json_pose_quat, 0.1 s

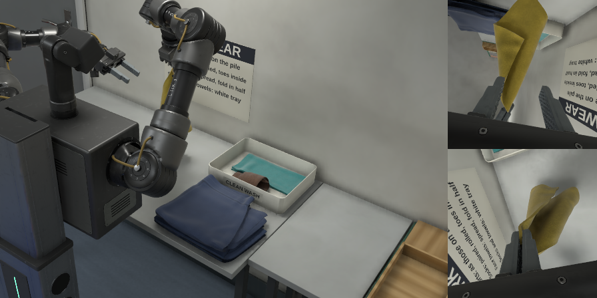R 558 20 1135, 37 7 -93, -93 7 -36, 3. L 550 232 1053, 11 -92 -38, 99 10 7, 50. Base. Camera -718 -937 1847, 72 44 -54, 55 -84 5
{"right": {"position": [0.558, 0.020, 1.135], "rotation": [0.160, -0.673, 0.715, -0.104], "gripper": 0.003}, "left": {"position": [0.550, 0.232, 1.053], "rotation": [0.429, 0.573, 0.603, -0.352], "gripper": 0.050}, "base": [0.000, 0.000, 0.000]}

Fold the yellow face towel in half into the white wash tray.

{"right": {"position": [0.559, 0.015, 1.138], "rotation": [0.147, -0.676, 0.713, -0.118], "gripper": 0.000}, "left": {"position": [0.548, 0.234, 1.015], "rotation": [0.453, 0.546, 0.591, -0.384]}}
